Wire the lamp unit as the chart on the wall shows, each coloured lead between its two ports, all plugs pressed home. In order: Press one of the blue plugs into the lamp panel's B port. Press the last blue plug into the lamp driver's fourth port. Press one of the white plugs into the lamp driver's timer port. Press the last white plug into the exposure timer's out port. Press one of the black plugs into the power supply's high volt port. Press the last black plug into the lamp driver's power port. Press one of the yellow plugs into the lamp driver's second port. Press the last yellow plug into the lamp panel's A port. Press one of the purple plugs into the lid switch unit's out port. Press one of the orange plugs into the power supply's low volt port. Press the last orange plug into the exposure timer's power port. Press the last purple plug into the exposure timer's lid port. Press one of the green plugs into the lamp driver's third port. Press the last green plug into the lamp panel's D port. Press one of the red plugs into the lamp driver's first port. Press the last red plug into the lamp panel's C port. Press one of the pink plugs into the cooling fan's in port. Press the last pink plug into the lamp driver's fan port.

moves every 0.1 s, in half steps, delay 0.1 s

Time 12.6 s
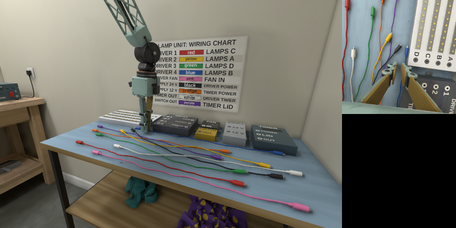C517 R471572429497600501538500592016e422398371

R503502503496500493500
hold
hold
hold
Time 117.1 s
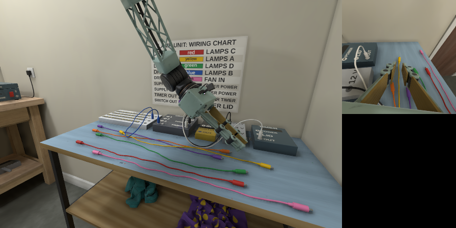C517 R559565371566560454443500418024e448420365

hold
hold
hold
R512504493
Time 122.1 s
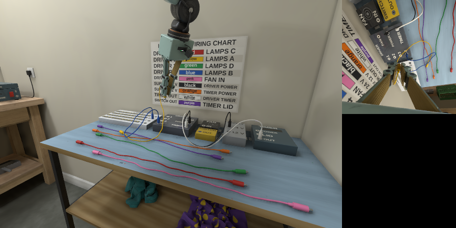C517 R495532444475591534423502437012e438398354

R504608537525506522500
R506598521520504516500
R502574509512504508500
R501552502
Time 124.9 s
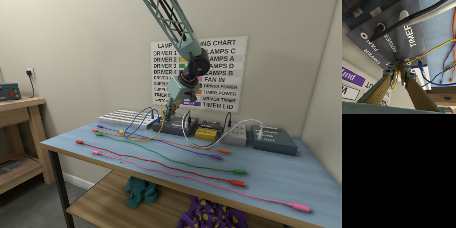C517 R496563452463579548421500439012e453420358

R500502500
hold
R500502500498500499511
hold
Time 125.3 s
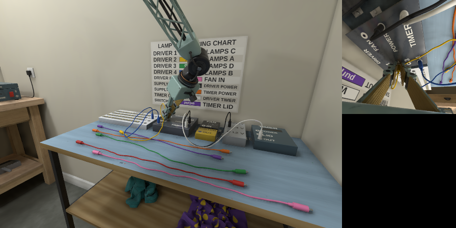C517 R496563452463579548420500439012e453420358

hold
hold
R500502500
R504490493
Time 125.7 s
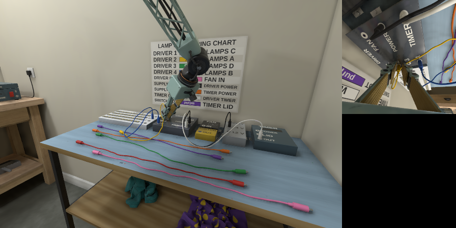C517 R496563451463580548420500439023e453420358

R511474484
R520446473498504501500
R523422465496510507500
R512400466489522516500
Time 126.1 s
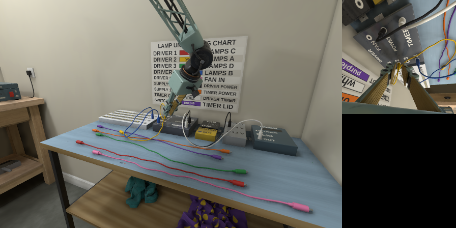C517 R499553446464580548418498442024e452414353

R500388473482538526500
R483398478475550536500
R473422480471558544500
R467450478467564549500
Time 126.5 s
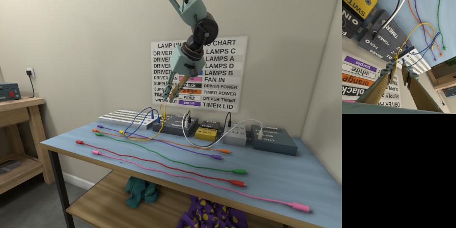C517 R497532441463579549407471476024e446400346

R460472474466566553500
R457490469466568553500
R454504466463568554500
R452510463462568553500
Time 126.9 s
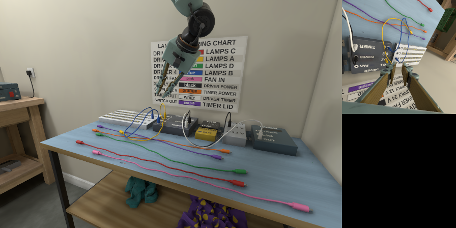C517 R488529435459576550426440531024e443394342

R453516461459568555500
R447514460459570555500
R446518457457570554500
R444522457457568556500
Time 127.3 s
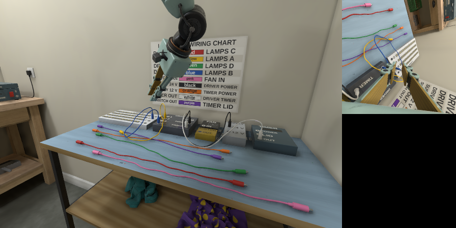C517 R477532426456574550480437575024e441390338

R442538456454568557500
R437558452452568557500
R438582457455562554500
R443600458459556546500
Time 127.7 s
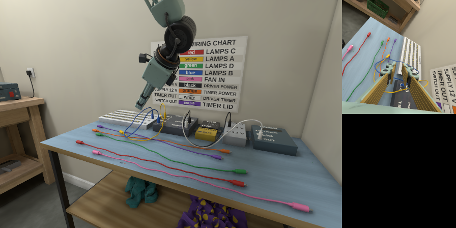C517 R465544417452571551543469585024e443391337

R455602468468544539500
R464596473475532528500
R476574481482520520500
R482550489486514511500
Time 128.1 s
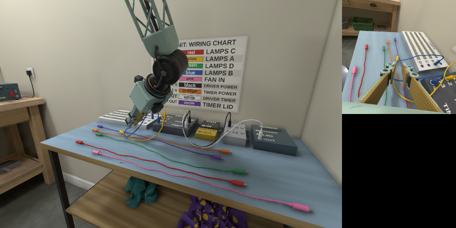C517 R457563411449569551568496573024e451401340

R489524495493506504500
hold
R500500500498500499500
R500500500498500499500
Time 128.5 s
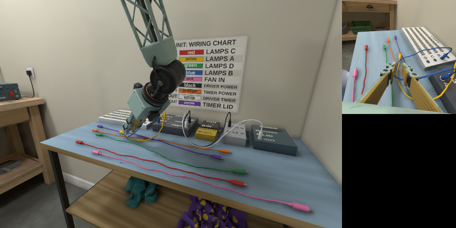C517 R456566411449570551570500571024e452403341

hold
hold
R491498510
R476494524
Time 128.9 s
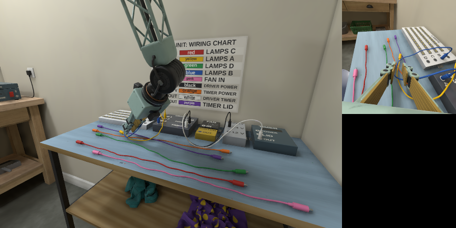C517 R455566411449570550570500571024e451403341

R456490545
R441488558
R444504557
R457528542
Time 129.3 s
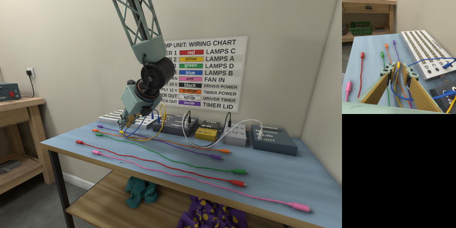C517 R444565422449570550570500571024e444400349

R482542518
R501536498
R509520490
hold
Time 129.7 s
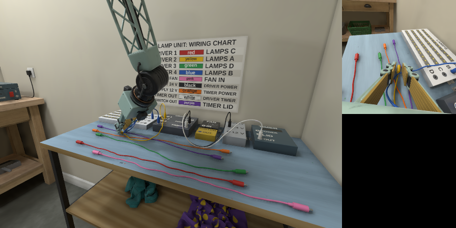C517 R443572423449570550570500571024e446405353

hold
R502502499500500500477
hold
hold
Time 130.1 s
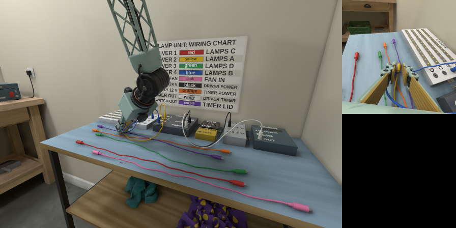C517 R443572423449569550570500571013e447406352

R498500499
hold
hold
hold
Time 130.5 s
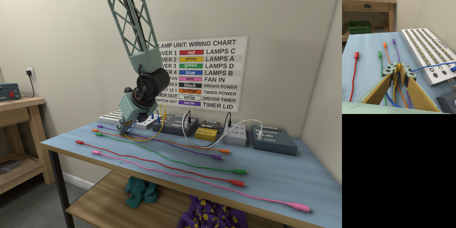C517 R443572423449570550570500571012e446406352

R498482499501498498500
R499464496504492495500
R498460479516474482500
R495472461530456469500
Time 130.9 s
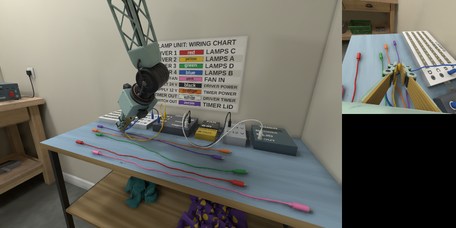C517 R443566422449571550564492577012e444400350

R490484443537446465500
R486492433537444465500
R485490431537442465500
R484478435538440463500
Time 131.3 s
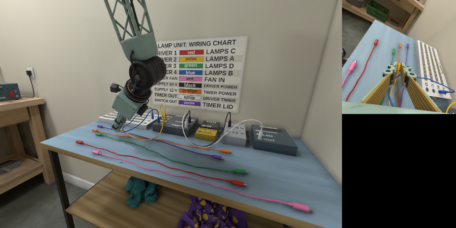C517 R440564409449570550524456586012e444395342

R485458450538436461500
R490426485541432460500
R498404522541432458500
R511396555541434460500
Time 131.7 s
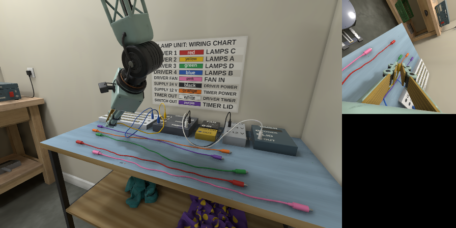C517 R438550404448571548469433567012e437384336

R528408577540440464500
R548428593539444468500
R562448601539448472500
R573468607537452473500
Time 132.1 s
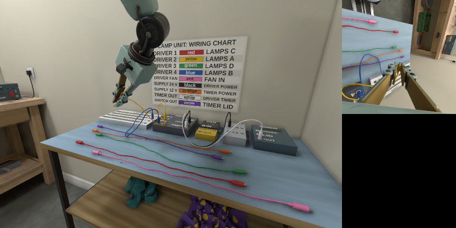C517 R447534422447573543431433527012e430382341

R577482606536458475500
R579486606536462475500
R580488605536462475500
R579490606537460473500
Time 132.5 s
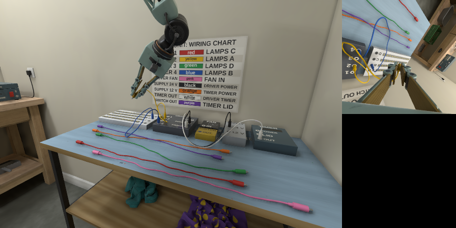C517 R463530443445573541418445487012e437395352

R579502606539458472500
R575524601542454471500
R565554590546450470500
R549590568546452470500
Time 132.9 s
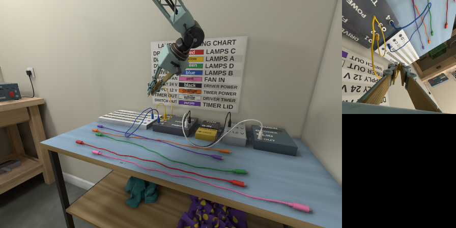C517 R478534463444573539422471444012e445416364

R531610542541458472500
R516608523533468478500
R511592512523478484500
R505566506512490489500
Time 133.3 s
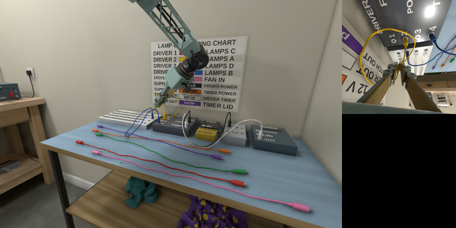C517 R483555469444572541438497421012e452434370

R501542502
R500518500
hold
hold
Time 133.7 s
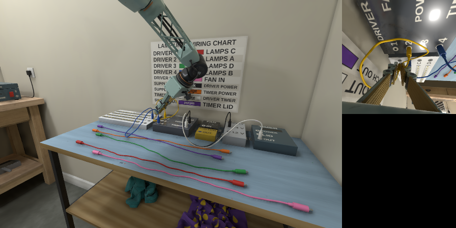C517 R483561469445572542439500421012e453436370

hold
hold
R500502500
R499506502502500501500
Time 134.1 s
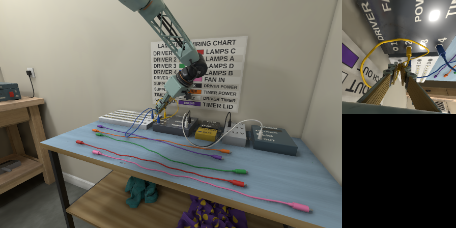C517 R483561469445573542439500421012e453436370

R499510502
R499512502
R500512500
R502512501
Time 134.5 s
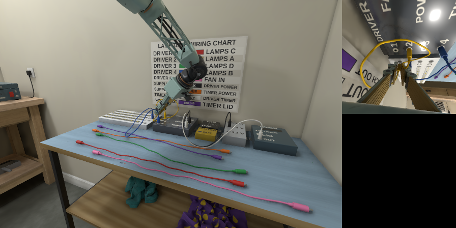C517 R483563469445572542439500421012e453437371

R502512501
R500512500
R500516500
R500518500
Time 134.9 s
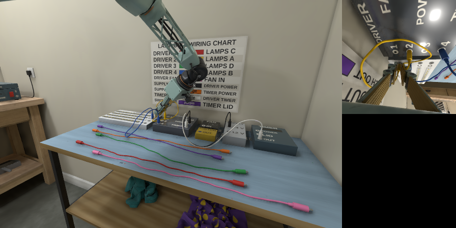C517 R483564469445572542439500421012e454439371

R500522500
R500524500
R500526500
R498524501
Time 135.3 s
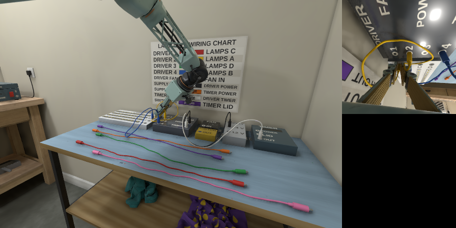C517 R483566469444571542439500420012e454440371

R500502500500500500500
hold
R499500502499500498500
R499500502501502498500
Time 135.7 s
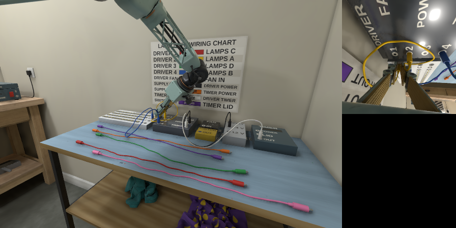C517 R483566469444572542440499420012e454440371

hold
hold
hold
R502500501501500498511
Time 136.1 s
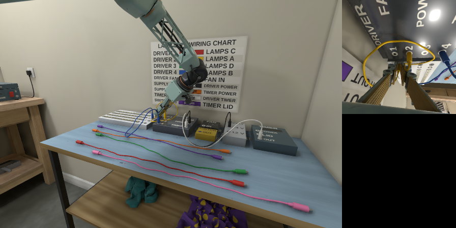C517 R483566469445572542439499420012e454440371

hold
R500500500502502501500
R500502500
R506496495
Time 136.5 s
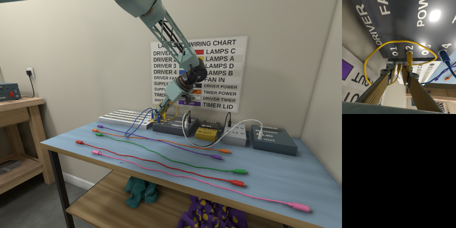C517 R483565469445572542439500421024e454439371

R516482488
R528458477501500498500
R536434469499500496500
R537410467494498492500
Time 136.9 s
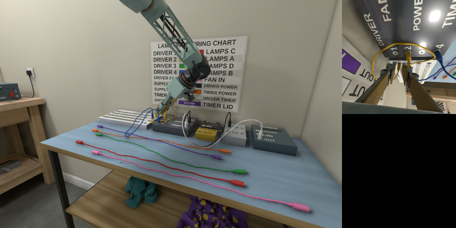C517 R488558465446573543439501421024e454434367

R528390469490498485500
R518384468484498475500
R513390456480496467500
R519408441476496462500
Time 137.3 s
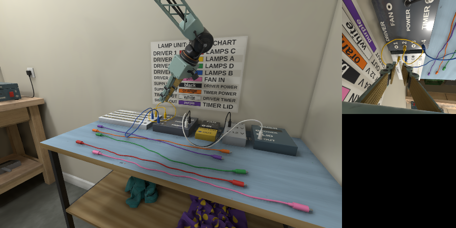C517 R493536458458584536439504420024e445413361

R532438413470496454500
R540466391465494448500
R546490378463494448500
R549504377463494448500
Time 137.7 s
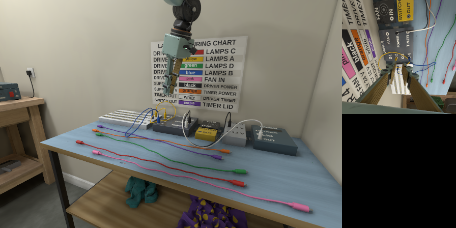C517 R501527436488598518443508418024e431391354

R547510380465494450500
R544512386464496452500
R541514395465496454500
R538518407469496458500
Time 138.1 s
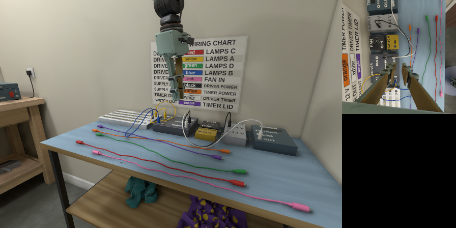C517 R510530412519598498448508415024e422380350

R535524414469498462500
R531538424471498464500
R528548433472498467500
R524560438474498467500
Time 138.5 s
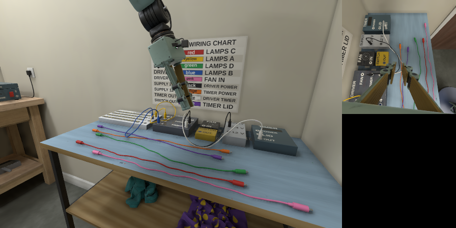C517 R517537396541589483452505413024e420380352

R523578444475498470500
R520592452477498470500
R516598461481500474500
R511596470484500477500
